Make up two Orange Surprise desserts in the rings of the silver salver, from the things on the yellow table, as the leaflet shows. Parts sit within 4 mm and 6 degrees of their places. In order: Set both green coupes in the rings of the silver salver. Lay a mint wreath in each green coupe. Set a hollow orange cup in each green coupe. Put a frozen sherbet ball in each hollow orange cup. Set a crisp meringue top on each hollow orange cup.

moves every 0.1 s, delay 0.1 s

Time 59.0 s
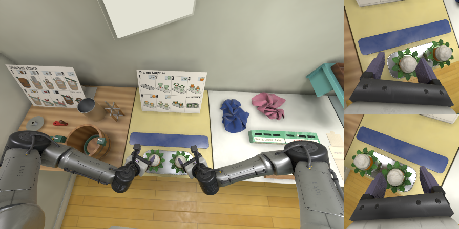C566 R523676271467575557587500550087e612611260 L463676274531574560589500454083e377608267 E505566

R518504503 L482504505
R509503501 L491503502
hold
L500500500
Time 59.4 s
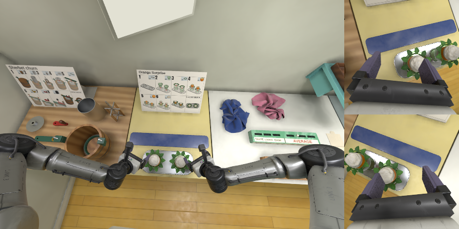C566 R527677272467575557587500550089e617609257 L458677275531574560589500454090e373606265 E505566

hold
hold
hold
hold
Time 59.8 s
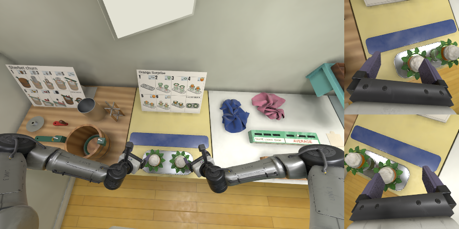C566 R527677272467575557587500550089e617609257 L459677275531574560589500454090e373606265 E505566

hold
hold
hold
hold
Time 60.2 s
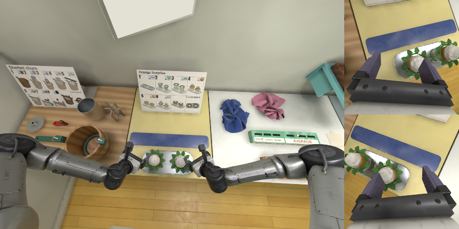C566 R527677272467575557587500550089e616609257 L459677275531574560589500454090e373606265 E505566

done
